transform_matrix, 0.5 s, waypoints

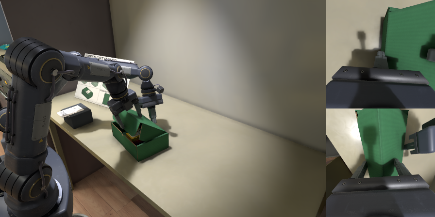R 462 -78 137, 27 1 -96, 96 4 27, 80. L 587 -54 75, -7 -34 -94, -100 -2 8, 0. Base. Camera 129 -807 599, 50 73 -46, 82 -57 -2
right matrix: -0.038 0.963 0.265 0.462 0.999 0.037 0.009 -0.078 -0.001 0.266 -0.964 0.137; gripper: 0.080
left matrix: 0.051 -0.996 -0.071 0.587 -0.940 -0.024 -0.341 -0.054 0.338 0.084 -0.937 0.075; gripper: 0.000
base: 0.000 0.000 0.000

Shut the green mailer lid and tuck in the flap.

right matrix: -0.037 0.984 0.175 0.469 0.999 0.037 0.004 -0.078 -0.003 0.175 -0.985 0.113
left matrix: 0.046 -0.996 -0.074 0.585 -0.940 -0.019 -0.342 -0.053 0.339 0.085 -0.937 0.079
base: 0.000 0.000 -0.001
